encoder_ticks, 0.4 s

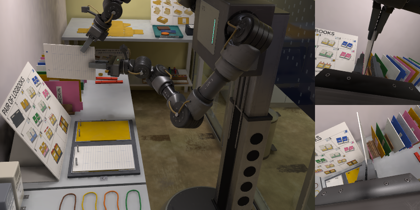R joints 120 5 -117 100 -72 -8 18, 613 -99 1158, 55 -15 -82, -26 -97 0, 2. L joints 26 -8 -65 99 57 -32 -10, 582 -90 1096, 97 -25 0, -25 -97 0, 20. Torso joints 826. Base. Camera 613 1293 1616, -20 -87 -46, -98 20 5
3413,2103,713,3191,1231,1959,2252,2,2339,1962,1305,3178,2695,1686,1933,20,826,0,0,2048

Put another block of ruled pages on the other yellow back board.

3413,2102,713,3191,1230,1958,2253,0,2338,1962,1304,3178,2695,1687,1932,0,826,0,0,2048
